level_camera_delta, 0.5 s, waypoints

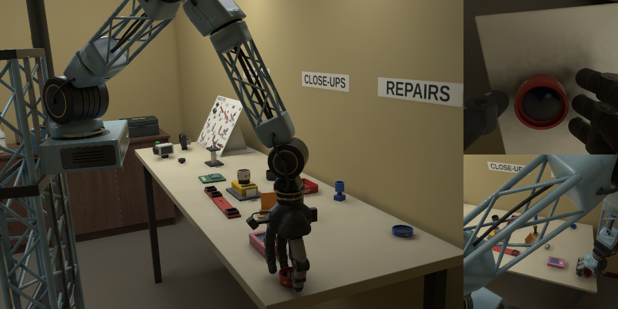R 109 532 1005, -1 100 0, -22 -1 98, 68, tips 0 -47 176, 30 44 178, 0 44 178, -30 44 178. Base. Camera 564, -1 23 97, 100 6 0

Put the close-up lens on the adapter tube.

R500503501500500500488t500506500i500495500m500494500r500495500 B500500500
